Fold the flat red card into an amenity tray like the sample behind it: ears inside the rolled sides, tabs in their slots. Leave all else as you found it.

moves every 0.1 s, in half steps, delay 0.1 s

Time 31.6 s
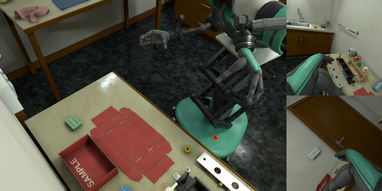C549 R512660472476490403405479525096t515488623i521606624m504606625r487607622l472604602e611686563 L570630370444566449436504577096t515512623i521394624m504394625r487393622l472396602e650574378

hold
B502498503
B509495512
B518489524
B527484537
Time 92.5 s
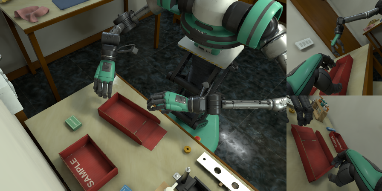C549 R465680410491599489487488402024t515527624i521567625m504566626r487568621l472569609e475664518 L514680390440579513577562482053t515487624i521420625m504419625r488419621l474418611e645651381

R518506478508536488500 Lt500500501m500501500l499498499
R523510473507536490500 Lt500500501m500501500l499501498
R525508473507536490500 L502500501t500501500l499499499
R527512469509536491500 Ll500501499
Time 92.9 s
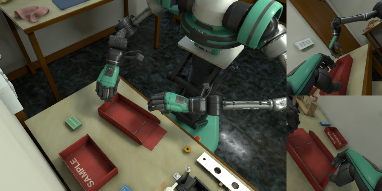C549 R469682405497600496462495408024t515527624i521567625m504566626r487568621l472569609e478666508 L514680390440579513577562482051t515486625i521421625m504420625r488420621l473418609e645651381

R528512467509534491500
R521508477505524496500
R510504489
R501500498500502500500 L499498502
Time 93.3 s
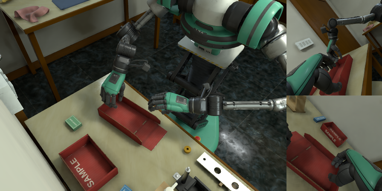C549 R473684400500600500447500415024t515527624i521567625m504566626r487568621l472569609e481667500 L515680390440579513577562482051t515486624i521421625m504420625r488420621l473418609e645651381

hold
hold
hold
hold
R503498504 L502498501
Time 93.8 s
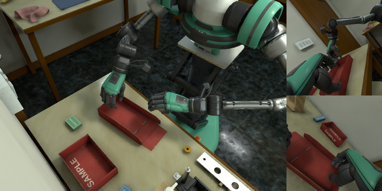C549 R473684400501600500447500415024t515527624i521567625m504566626r487568621l472569609e481667500 L515680390440579513577562482051t515486624i521421625m504420625r488420621l473418609e645651381

hold
R501498503
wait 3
Rt500496501i500507501m500503500
Rt499478502i500524500m500512501r500508501l500503500
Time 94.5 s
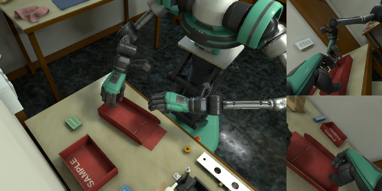C549 R473684401501600500447500415025t515527625i521567625m504566626r487568621l472569609e481667500 L515680390440579513577561482051t515486624i521421625m504420625r488420621l473418609e645651381

Rt500455494i500542493m499538496r500524501l500512500
Rt499451486i500551482m500553487r500544494l495535492
Rt500462482m500545484r501547486l494545481
Rt499480487m500524488r501533486l499535480
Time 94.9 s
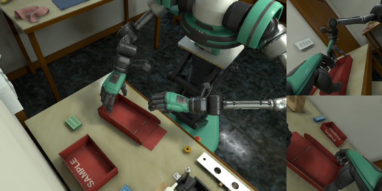C549 R473684401501600500447500415096t514478618i521618615m504613619r487603620l469595606e481667500 L515680390440579513577561482051t515486624i521421625m504420625r488420621l473418609e645651381

Rt501492493i500507495m500510493
Rt501496496i500503498r500509494l502508491
R500500500t501501501i500499501m500498502r500501499l502502498
R498520499i500499501m500499501 L498500499
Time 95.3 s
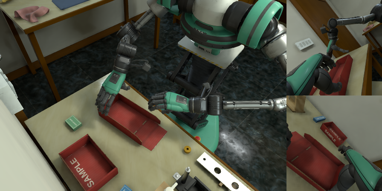C549 R473684401501600500447500415096t515464607i521629607m504629609r488629607l469623586e481667500 L515680390440579513577561482051t515486624i521421625m504420625r488420621l473418609e645651381

R496546495500498500500t500505504i500497502m500499501r500497502
R496560495t500503502i500497503m500498502l500499501 L496500500
R496552498t500503502i500499501m500499501r500496504l501497503 L494498499500498500500
R498530499t500499500m500499501r500500501l500499501
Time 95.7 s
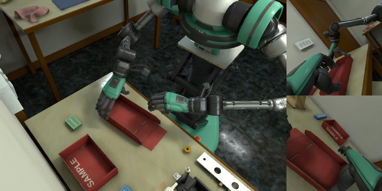C549 R473692400501600500448500415096t515469611i521626610m504627612r488626608l470621588e483670502 L514680390440579513577561482051t515486624i521421625m504420625r488420621l473418609e644651381

R500514500t500505504i500494505m500494505r500495504l501495505 L496502498
Rt500504504i500488509m500489509r500490507l501491508 L489532499500504500500
Rt500499498i500500499m500488508r500487509l501490508 L479568498500510500500
Rt500501500i500497501m500498500r500496502l500498502 L465566484501522498500
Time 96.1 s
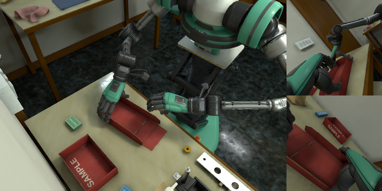C549 R472694400500600499448500415096t515469612i521624613m504619619r488618615l472613595e483670503 L512683390440579514577561481051t515486624i521421625m504420625r488420621l473418609e641656383

Rt500507504i500496501m500503496r500501499 L455534465500532500500
Rt499510506i500495503 L441504467500536500500
R499502502i500496503m500501499 L433498486500536500500t500499500
Rt498504502i500496503r500499500 L438498515500534500500
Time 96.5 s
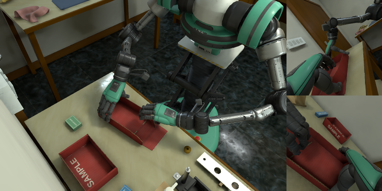C549 R473695400500600500448500415096t516473614i521622613m504620616r488618615l471614595e483670503 L503690385445579527571561466051t515486624i521421625m504420625r488420621l473418609e622666384

Ri500493504m500497502 L451498538500530500500e420500497
Rt499501501 L472498553500520500500
Rt501501501i500493504m500498502 L489498555
Rm500499501 L497500523500500500500
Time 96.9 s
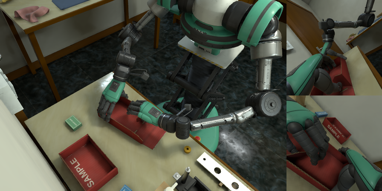C549 R472695400500600499448500415096t514475615i521621614m504617618r488617615l471614596e483670503 L494690393450579536564562454051t515486624i521421625m504420625r488420621l473418609e612666384

Rr500501500 L495500475500496500500
L506496436500486500500
L527496422500474500500
L534496407500464500500e556488491
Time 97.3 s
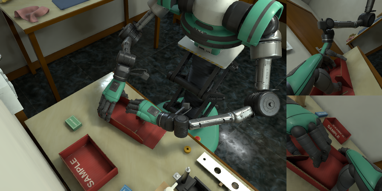C549 R472694400500600499448500415096t515476616i521620615m504617618r488618615l471614596e483670503 L495690388448579533566561457050t515486624i521421625m504420625r488420621l473418609e615666384

Rr500499501 L525498396500460500500e543486491
L520500396500462500500e535488493
L524502411500464500500e535492498
Rt501500500r500498501 L498504420498468499500e506494497
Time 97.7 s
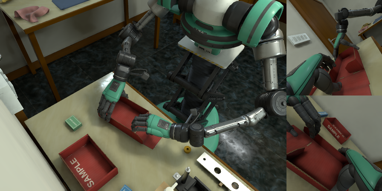C549 R472694400500600499448500415096t515476616i521620615m504617618r488617616l471614596e483670503 L500689367441579519575562476050t515486624i521421625m504420625r488420621l473418609e623663382

L457504426498472499500e460496495
L433502459e437500495
L435502504e446500499
L467502546500506500500
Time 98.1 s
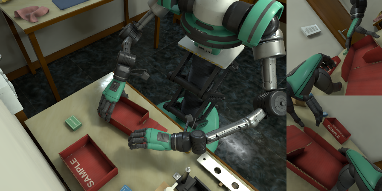C549 R472694400500600499448500415096t515476616i521620615m504617618r488616617l471614596e483670503 L493690356439579510578561488050t515486624i521421625m504420625r488420621l473418609e614663382

Rr500498501 L499498567499510502500
L510500573500516500500
L495500571500518500500
Rt499499499r500498501 L469500560500520500500
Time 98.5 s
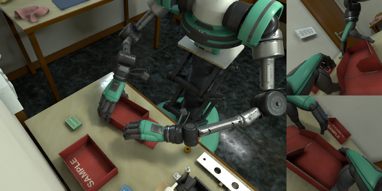C549 R472694400500600499448500415096t515476616i521620615m504617618r488615617l471614596e483670503 L491690368440579514577561482050t515486624i521421625m504420625r488420621l473418609e616664383

L450500548500520500500
L442498524500518500500
L443500506502514501500
L476500499500504500500e470494500
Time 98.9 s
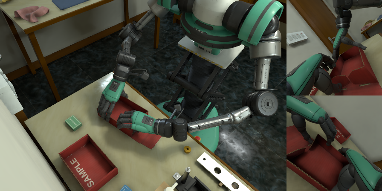C549 R472694400500600499447500415096t514475615i520620615m504617618r488615617l471614596e483670503 L482690377443579522574561472052t515487624i521421625m504420625r488420621l473418609e603665385

L520500508500496500500t501498500e531498493
L563496496500484500500e583500487
L584492469500476500500e603494488
L586490443500472500500t499500500e602486490
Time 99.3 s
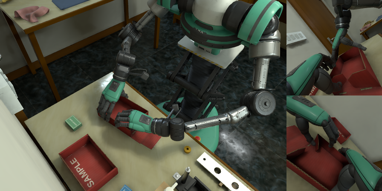C549 R472694400500600499447500415096t515475615i520620615m504617618r488615617l471614596e483670503 L487689376442579518575561476050t516485624i521421625m504420625r488420621l473418609e615664383

L579492435502474501500e586482495
L573498429502474501500e575482498
L569502428500472500500
L556510439500476500500
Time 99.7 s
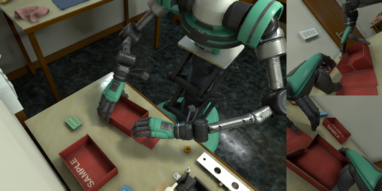C549 R472694400500600499448500415096t515475615i520620615m504617618r488615617l471614596e483670503 L503688362439579507578562491050t515485624i521421625m504420625r488420621l473418609e631660382

L540516458500482500500
L518520478500490500500
Ri502495503r499497501 L506518489
L499514497
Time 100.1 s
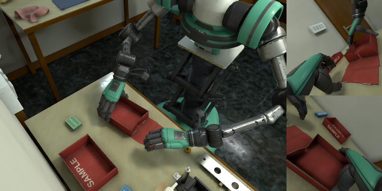C549 R472694400500600499448500415096t515475615i520620615m504617618r488615617l471614596e483670503 L510691354438579500579562499050t515485624i521421625m504420625r488420621l473418609e635661384

hold
hold
R504498505488498510500 L499502506500496500500t500502500
R508490511476500519500 L501500512500492500500
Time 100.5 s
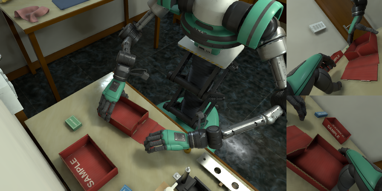C549 R472694400500600499448499415096t515475615i521620615m504617618r487614617l471614596e483671504 L510692354438579500579562500048t515484624i521421625m504420625r488420621l473418609e636661384

R511486517467500524500 L497500514t501503500
R513486518467500524500e509512565 L491500513t501504500
R511490514474500520500i499497501r501499501e506508553 L480500517
R507496508482500513500 L473500522
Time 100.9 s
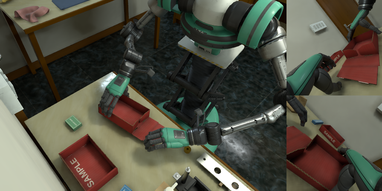C549 R474691402484596478450473418096t515475615i522619616m504617618r487614617l471614596e484673516 L509692357438579498579562502049t515485624i521421625m504420625r488420621l473418609e636659383

R503502504493500505500 L473500522
R499506497504500497500r500497501 L481498519
R493512492517500489500 L493496514
R491518486526500480500 L499490511t501502501
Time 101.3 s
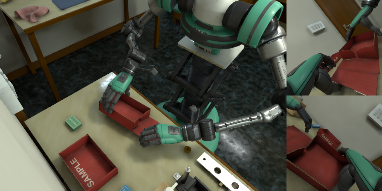C549 R474691402483595476450470418096t514475615i521619616m504617618r487614618l471614596e484673515 L505692361438579498579562502051t515487624i521421625m504420625r488420621l473418609e634658381

R489520486530500477500 L501476516500502500500
R491520486530500477500 L497462523500504500500e506464480
R494516490523500482500 L489452535500510500500t501498500e498468481
R496512495514500489500r501497501 L482454543500518500500e488484489
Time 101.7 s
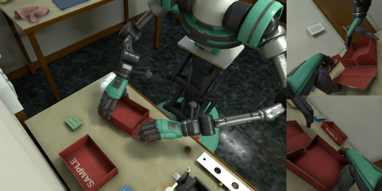C549 R473694400498600496448496415096t514475615i521619616m504617618r487614618l471614596e482670504 L505687365438579499579562501053t515489625i521421625m504420625r488420621l473418609e635652378

R498508499t501501501 L477460553500522500500t501497500e479502496
L472466558500524500500e471510499
Rr500498501 L468478558501524498500t501497500e464516499
L466484552502524501500e462518500
